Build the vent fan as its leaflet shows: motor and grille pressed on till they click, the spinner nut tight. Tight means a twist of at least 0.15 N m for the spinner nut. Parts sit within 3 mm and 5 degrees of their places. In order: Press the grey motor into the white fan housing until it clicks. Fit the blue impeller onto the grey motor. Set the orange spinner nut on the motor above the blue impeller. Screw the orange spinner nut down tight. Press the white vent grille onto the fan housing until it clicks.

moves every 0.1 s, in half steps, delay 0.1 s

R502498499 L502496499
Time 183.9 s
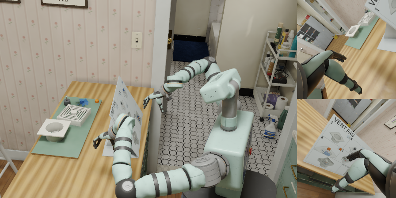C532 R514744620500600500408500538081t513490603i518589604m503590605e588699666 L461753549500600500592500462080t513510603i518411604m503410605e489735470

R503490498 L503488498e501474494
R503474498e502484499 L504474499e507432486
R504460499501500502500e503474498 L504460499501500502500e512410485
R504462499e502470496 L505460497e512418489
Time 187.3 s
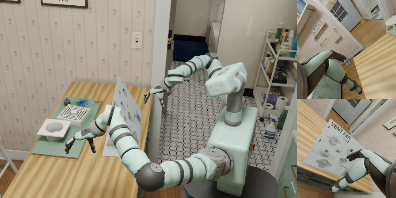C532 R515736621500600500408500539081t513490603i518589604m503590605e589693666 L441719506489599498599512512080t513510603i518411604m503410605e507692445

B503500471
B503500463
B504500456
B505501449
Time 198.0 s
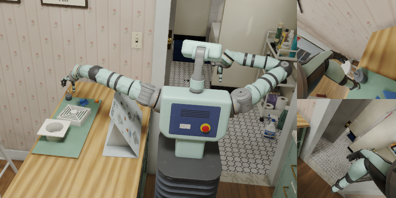C532 R614735703500600501507499600081t513490603i518589604m503590605e681693649 L381780727490599507583513445072t513503605i520418606m505419605e438712652

hold
hold
hold
hold
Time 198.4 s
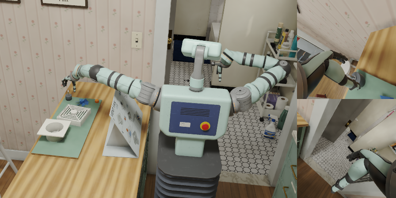C532 R614736706500600500507501600081t513490603i518589604m503590605e681693649 L381781729490599506582512445072t513503605i520418606m505419605e439712652

L496498486t500498500i500502500m500503500
L488508479t500492500i500507500m500508500
L491526482t500489500i500511500m500512500
L496540491t500489500i500510500m500512500
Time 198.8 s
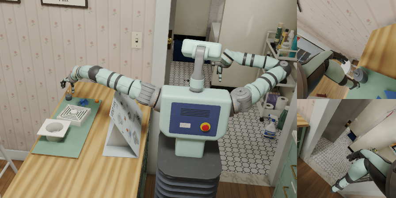C532 R614736705500600500507500600081t513490603i518589604m503590605e681693649 L379782726490599507583512445062t513498605i520423606m505424605e438712651

L500544493t500489500i500510500m500512500
L502540496t500490500i500510500m500505500
L502522496t500497500i500504500m500505500
L503508498t500497500i500504500
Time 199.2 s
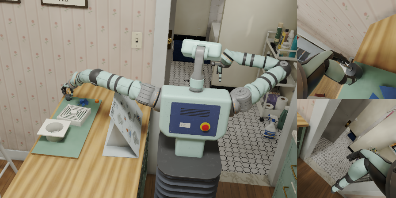C532 R614736705500600500507500600081t513490603i518589604m503590605e681693649 L379792725490599507583512445038t513486605i520435606m505436605e439718653

Li500503499
Lt500490499i500507499m500504499
Lt501483496i499510498m500507497
L503494498t501485497i499509499m500506498
L503488498t501487497i499510498m500507498
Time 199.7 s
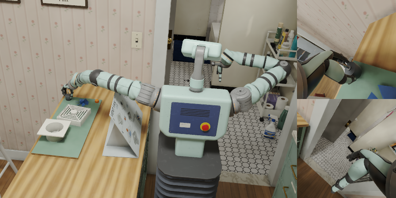C532 R614736705500600500507500600081t513490603i518589604m503590605e681693649 L379793725490599507583512445034t512484605i520436605m505439605e439719653

L502478496m500506499
L502462489500492500500
L504452478500486500500t502486497i499509499
L505446453500480500500t502484497i499509499m500506499
